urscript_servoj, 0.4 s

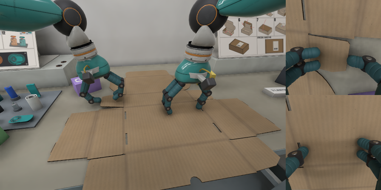R joints 90 45 -95 88 91 -64 -37, 491 -125 18, 1 2 -100, -15 99 2, 83, tips 0 -52 145, 12 48 146, -12 48 146. L joints 74 44 -70 80 83 -69 -32, 527 116 17, 4 -21 -98, -15 97 -22, 40, tips 0 29 130, 12 -27 130, -12 -27 130. Torso joints 478. Base. Head 0 33. Camera 196 1 252, 84 0 -55, 0 -100 0
servoj([1.5702, 0.7796, -1.6555, 1.5284, 1.5828, -1.1217, -0.6516]) # right
rq_move(87) # right
set_thumb([0.000, -0.052, 0.145]) # right
set_index([0.012, 0.048, 0.146]) # right
set_middle([-0.012, 0.048, 0.146]) # right
servoj([1.2896, 0.7661, -1.2276, 1.4048, 1.4553, -1.2085, -0.5511]) # left
rq_move(175) # left
set_thumb([0.000, 0.029, 0.130]) # left
set_index([0.012, -0.027, 0.130]) # left
set_middle([-0.012, -0.027, 0.130]) # left
set_torso([0.478])
set_base([0.000, 0.000, 0.0000])
set_head([0.0003, 0.5790])

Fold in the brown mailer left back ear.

servoj([1.5684, 0.7621, -1.6688, 1.5174, 1.5689, -1.1261, -0.6441]) # right
rq_move(118) # right
set_thumb([0.000, -0.047, 0.145]) # right
set_index([0.012, 0.048, 0.147]) # right
set_middle([-0.012, 0.049, 0.147]) # right
servoj([1.2904, 0.7640, -1.2173, 1.4032, 1.4671, -1.2012, -0.5619]) # left
rq_move(206) # left
set_thumb([0.000, 0.022, 0.127]) # left
set_index([0.012, -0.028, 0.131]) # left
set_middle([-0.012, -0.028, 0.131]) # left
